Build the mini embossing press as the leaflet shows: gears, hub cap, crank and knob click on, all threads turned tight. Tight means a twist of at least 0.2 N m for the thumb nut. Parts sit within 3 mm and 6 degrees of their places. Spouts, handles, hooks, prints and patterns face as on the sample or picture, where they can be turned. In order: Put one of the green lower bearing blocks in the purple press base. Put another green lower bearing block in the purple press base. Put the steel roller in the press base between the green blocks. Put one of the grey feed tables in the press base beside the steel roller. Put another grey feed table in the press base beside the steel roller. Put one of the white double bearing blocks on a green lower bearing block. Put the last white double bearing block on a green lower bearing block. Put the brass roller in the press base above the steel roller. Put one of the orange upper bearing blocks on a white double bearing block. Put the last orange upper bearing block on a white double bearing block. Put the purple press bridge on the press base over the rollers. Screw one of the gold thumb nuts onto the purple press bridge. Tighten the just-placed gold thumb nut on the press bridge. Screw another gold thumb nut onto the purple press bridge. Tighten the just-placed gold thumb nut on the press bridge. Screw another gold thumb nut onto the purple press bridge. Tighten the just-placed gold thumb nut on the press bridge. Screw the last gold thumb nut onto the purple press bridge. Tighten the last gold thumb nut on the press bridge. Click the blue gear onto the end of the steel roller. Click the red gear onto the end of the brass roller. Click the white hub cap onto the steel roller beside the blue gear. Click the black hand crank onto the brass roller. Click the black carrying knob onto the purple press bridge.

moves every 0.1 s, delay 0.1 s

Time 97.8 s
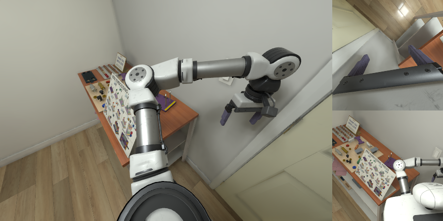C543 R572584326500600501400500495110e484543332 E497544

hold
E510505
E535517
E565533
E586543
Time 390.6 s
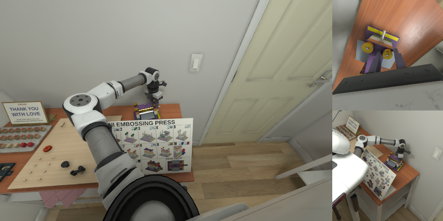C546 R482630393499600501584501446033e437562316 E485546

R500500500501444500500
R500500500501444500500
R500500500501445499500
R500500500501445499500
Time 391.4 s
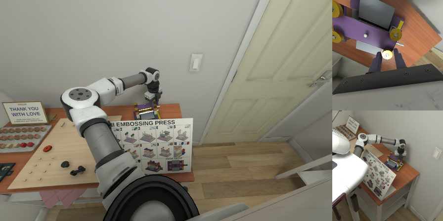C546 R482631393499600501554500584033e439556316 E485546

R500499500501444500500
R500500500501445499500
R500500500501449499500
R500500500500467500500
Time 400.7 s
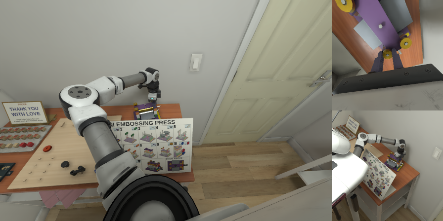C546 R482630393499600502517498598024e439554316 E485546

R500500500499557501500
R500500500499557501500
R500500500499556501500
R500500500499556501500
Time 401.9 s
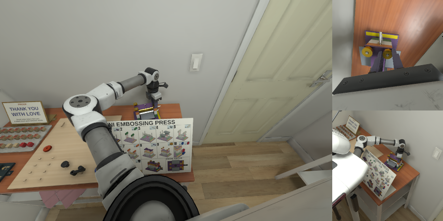C546 R481631393500600501553501415024e437563316 E485546

R501500500500555501500
R501500500500548501500
R501500499500542501500
R501500499499539500500
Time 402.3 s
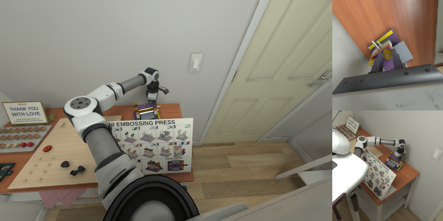C546 R481631394499600502484501401024e436565316 E485546

R501500499499539500500
R501500499499539500500
R500500500500539501500
R500500500500538500500
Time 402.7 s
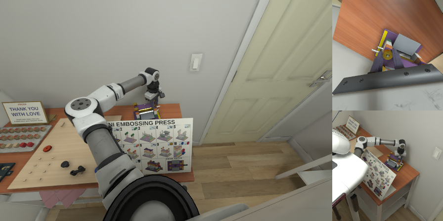C546 R482631393499600501437500422026e436566316 E485546

R500500500500534500500
R500500500500523500500
R500500501500510500500
R500500501500503500500
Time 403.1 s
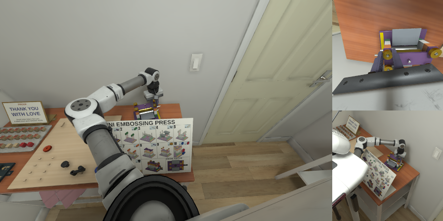C546 R482631393499600501412500453024e436567316 E485546

hold
hold
R500500501500500500511
hold
hold
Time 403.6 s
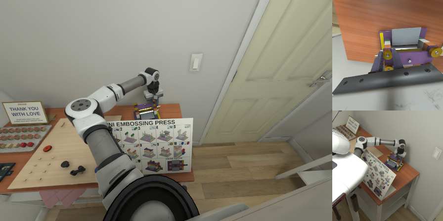C546 R482631393499600501411500454024e436567316 E485546

hold
hold
hold
R500492499
R498484499500500500521
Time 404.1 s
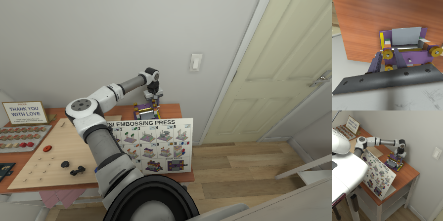C546 R482630394499600501411500454035e436567316 E485546

R485481495498499499500
R469484489496499498500
R456490483494498496500
R450494479493498495500
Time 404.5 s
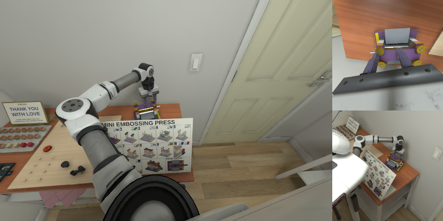C546 R473623390501600498412500453056e433564313 E485546

R447498476492498494500
R447500475491498494500
R447501474491498494500
R448501473491498494500
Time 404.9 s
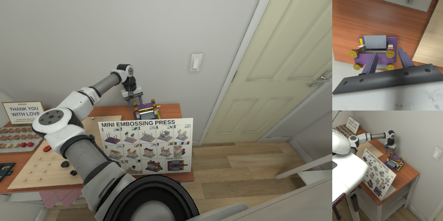C546 R452623380510599487413502451056e425565302 E485546

R449502472490498494500
R450503470490498494500
R452504467490498493500
R453504464490498493500e492496486
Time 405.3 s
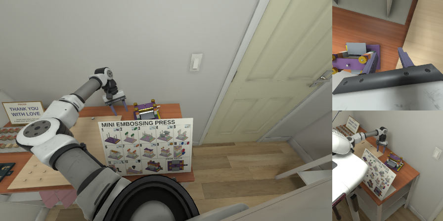C546 R431623368519595474415503448056e419568295 E485546

R456504462489498494500e494494486
R458504460490499494500e494493486
R461506456490499494500e493495485
R464506454490498494500e493497482
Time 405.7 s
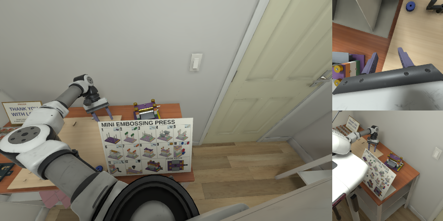C546 R413625352529588462416504445056e416566288 E485546

R470509450489498494500e493498481
R476512448489498494500e492500479
R487515446489499494500
R498518445489499494500e491502470
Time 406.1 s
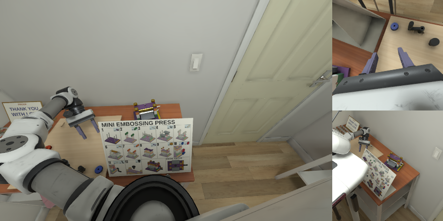C546 R401630331538578450418503442056e413566280 E485546

R510520446490499495500e492496470
R519521449491499495500e493497469
R524521455492499496500e494502470
R525520461493499496500e495506474
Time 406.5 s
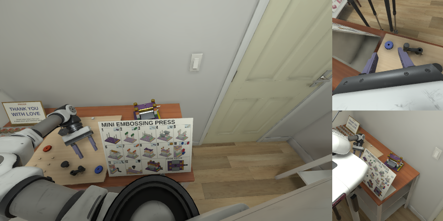C546 R406638309544567441419501441056e409565267 E485546

R521515472495499497500e497504481
R514510482497499498500
R507504491
R502502497499500500500
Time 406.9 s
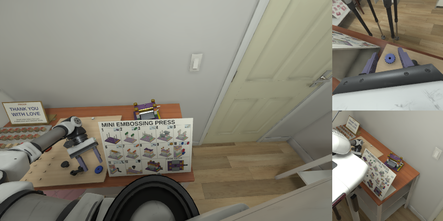C546 R414644299548562437420500440056e408567259 E485546

R500500500
hold
hold
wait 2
R500508500
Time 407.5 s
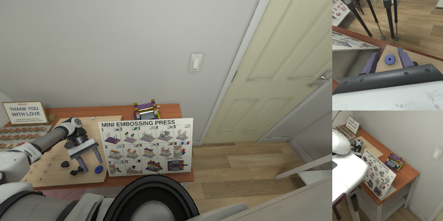C546 R414644298547562437420500440056e408567258 E485546

R501515500
R501520500
R501521500
R500519500
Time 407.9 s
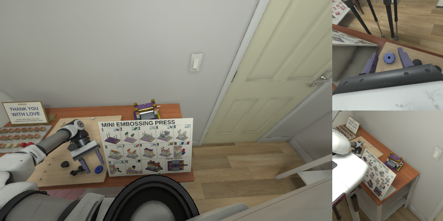C546 R414650298547562437420500440056e408570259 E485546

R500516500
R500509500
hold
hold
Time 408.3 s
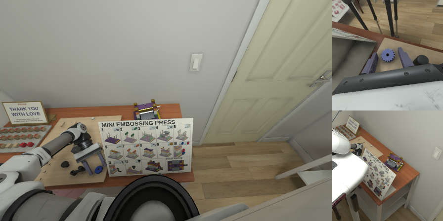C546 R414655298547561437420500440056e408575260 E485546

R500500500500500500466
hold
hold
hold
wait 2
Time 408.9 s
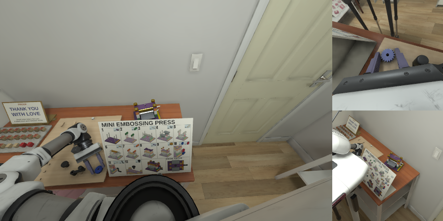C546 R414655298547561437420500440034e408575261 E485546

hold
hold
R500491501
R499482504500500501500
R494471513501499505500
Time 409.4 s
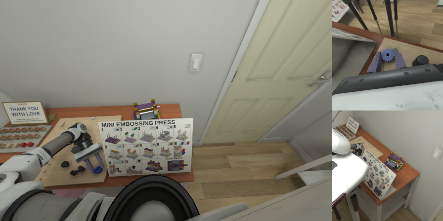C546 R415654298547561437420500440033e408574260 E485546

R490464522500498508500
R487458529500497510500
R487456532500497511500e508468520
R486454533501497512500
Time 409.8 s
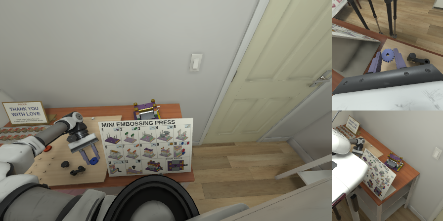C546 R411640306543566438422492438033e409565264 E485546

R487454532501497512500
R488455533501496512500
R490456535501496512500
R496460539501495514500
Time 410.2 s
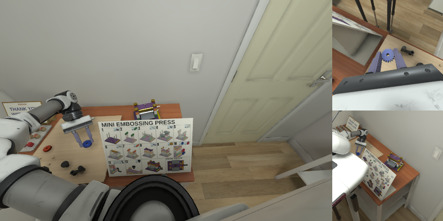C546 R406621320534573441428480434033e413553273 E485546

R503464543502494516500
R512472546503493517500
R519480547504493518500e520482529
R526489547505493518500e521483528
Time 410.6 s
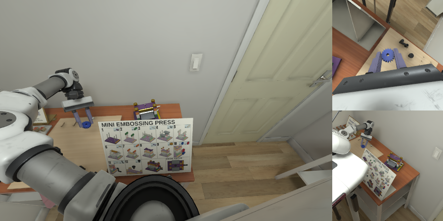C546 R406606337522581446439468428033e419546284 E485546

R531494546505493518500
R535499545505492517500
R536500544506492517500
R537501543507492516500
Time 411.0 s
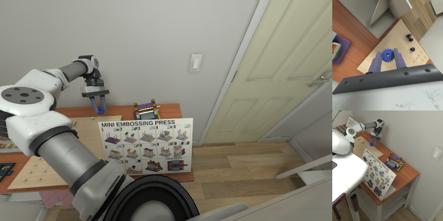C546 R418603356505588452457459420033e428540296 E485546

R538501542507492516500
R540501540508492516500
R542501539508492516500e531494526
R544500536509492515500e529498525
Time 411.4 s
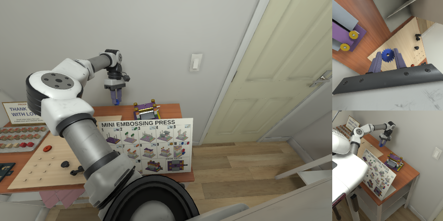C546 R434604374490591461476459412033e438539308 E485546

R545500535510491515500e527504524
R546501533511491514500
R548500531511492514500
R548499529511492514500
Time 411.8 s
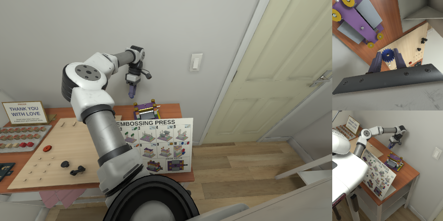C546 R453603389474592471496469405033e451539318 E485546

R549499529512492514500
R548503528512492513500
R548507526512492513500
R545516523512492513500
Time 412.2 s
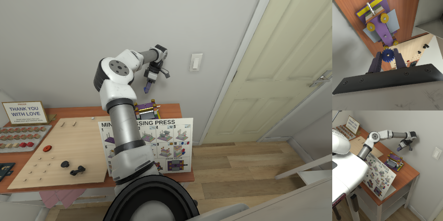C546 R473603401459589482512485402033e467540327 E485546

R543526519513492513500
R535538513512493511500e528526515
R527546506510495509500e518529512
R518552500508496507500e511527508
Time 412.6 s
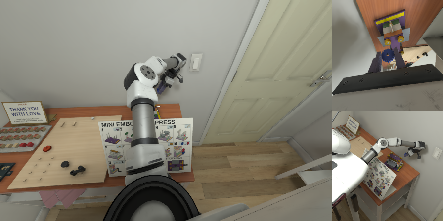C546 R490614409445583491524505403033e483548335 E485546

R512555496507497506500
R509555493507497505500
R507553492506498504500
R500544492505498503500
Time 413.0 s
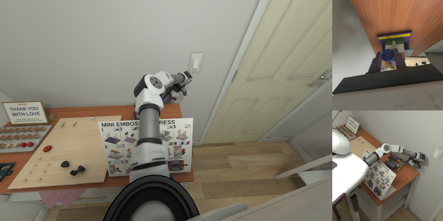C546 R496636408438578496528518406033e487560338 E485546

R493532492503499502500e491520502
R488517493e483512499
R486506495501500500500
R490500497
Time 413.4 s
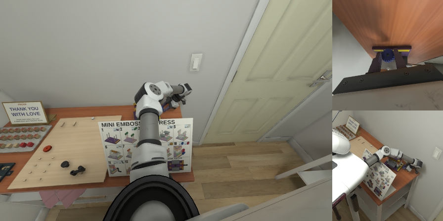C546 R494650405435576499529523407033e484567339 E485546

hold
R499499500
hold
hold
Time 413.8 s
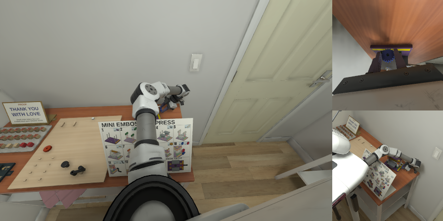C546 R492650404436576500529524407033e482567338 E485546

hold
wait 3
R496500499500500499500
R493501498500499498500
R493501498
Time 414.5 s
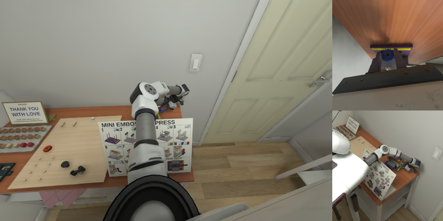C546 R490650404436577499529524407033e481567338 E485546

R495500498
R495500498
R493500498
hold
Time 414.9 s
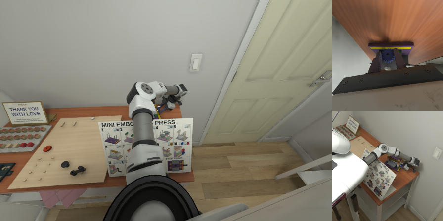C546 R488650403437578499530523408033e478566338 E485546

hold
hold
R496500498
R492500497
R489501497500500499500
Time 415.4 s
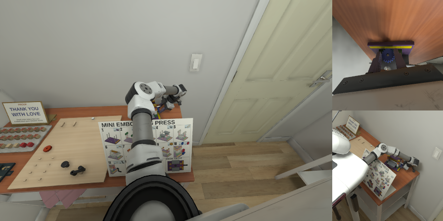C546 R487650402437578499530523408033e477565337 E485546

R490502497
R490504497500499499500
R488505496500498499500
R488506496
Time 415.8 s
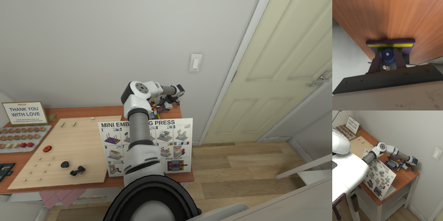C546 R484650402438579500530524408033e474564336 E485546

R488506496499498500500
hold
hold
R485506495
R482507495498497503500
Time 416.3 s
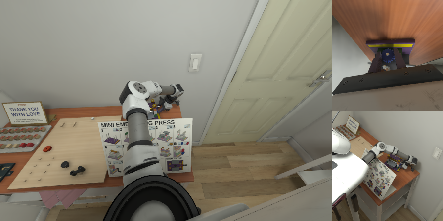C546 R484650402440580500531524408033e472564336 E485546

R481508495497497506500
R482508495496497509500
R482508495497498508500
hold
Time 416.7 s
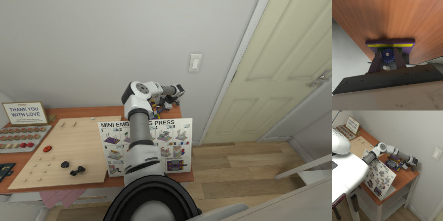C546 R484650402436577498530523408033e475565337 E485546

R482507495499498501500
R482507495499498499500
R482507495499498499500
hold
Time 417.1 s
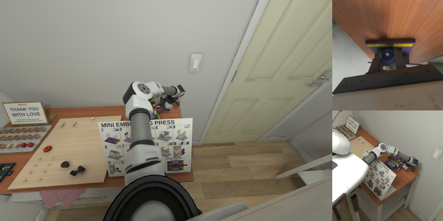C546 R484650402436577499530523408033e475565337 E485546

hold
R486505496499498502500
R491504497499499501500
R495502499
R499500500500500500500
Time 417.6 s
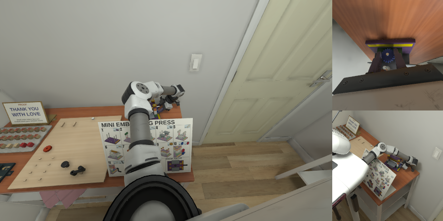C546 R484650402437578499530523407033e474565337 E485546

R502500501
R504500501
R504500501
hold
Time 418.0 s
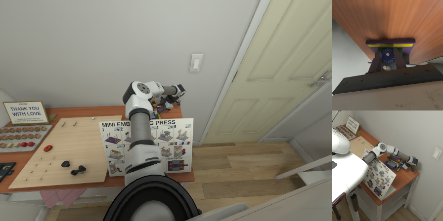C546 R486650402437578499530523408033e476565337 E485546

hold
hold
R504500501
R509500503
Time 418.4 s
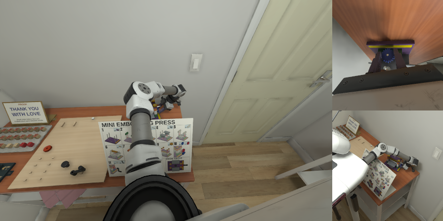C546 R486650402437578499530523407033e476565337 E485546

R511500503
R510500503
R506500502
R503500501
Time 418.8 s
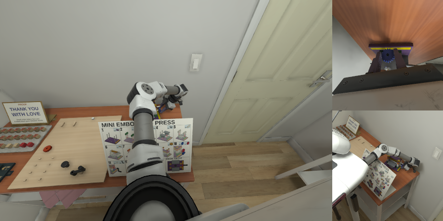C546 R490650403437578499530523407033e479566338 E485546

hold
hold
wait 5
R498500500498500500500
R495500499497500500500
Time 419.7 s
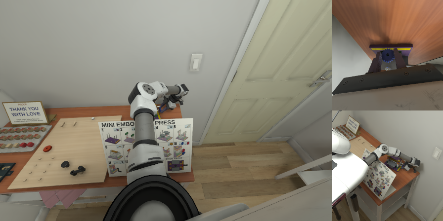C546 R490650403437578499530523407033e480566338 E485546

R494500498497500500500
R494500498
R494500498
R493500498
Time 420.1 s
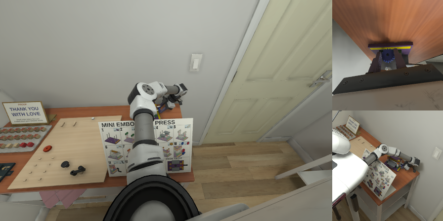C546 R488650403437578497530520407033e479567338 E485546

hold
hold
hold
R497500499
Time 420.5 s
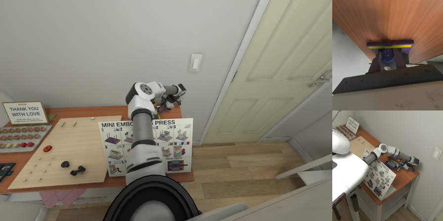C546 R487650402437578497530520407033e478566338 E485546

R493500498
R491501498
R492502498
R492503497500499499500
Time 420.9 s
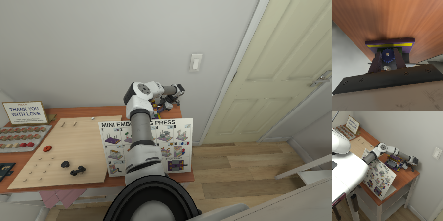C546 R484650402437578497530520407033e476566337 E485546

R490504497
R487506496500499499500
R486507495
R485507495499498500500
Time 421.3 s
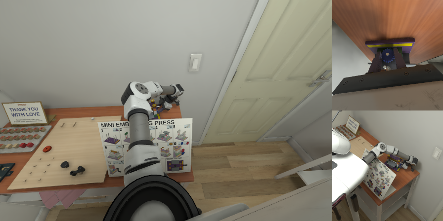C546 R483651402439579498530521407033e474565337 E485546

hold
hold
R482508495
R480509494498497502500
R479509494497497506500
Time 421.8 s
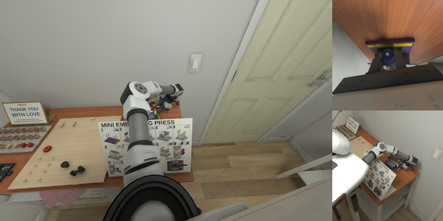C546 R484650402440580498530520407033e473565336 E485546

R479509493496497509500
R479509494496498508500
hold
R480509494499498501500
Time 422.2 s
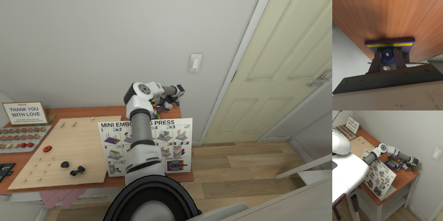C546 R483651401435576496529520407033e476566337 E485546

R480509494499497500500
R480509494499497500500
hold
hold
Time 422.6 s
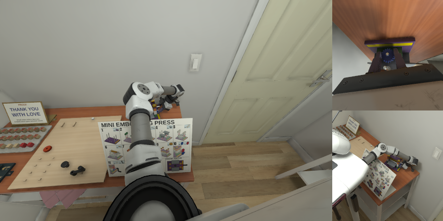C546 R483650402437577497530520407033e475566337 E485546

R485507495499498501500
R489505497499499501500
R494502498499499500500
R499500500500500500500
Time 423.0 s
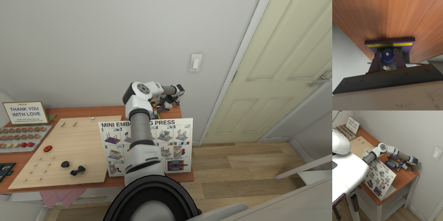C546 R484650401437578497529520407033e475565337 E485546

R502500501500500500500
R504500501
R504500501500500499500
hold
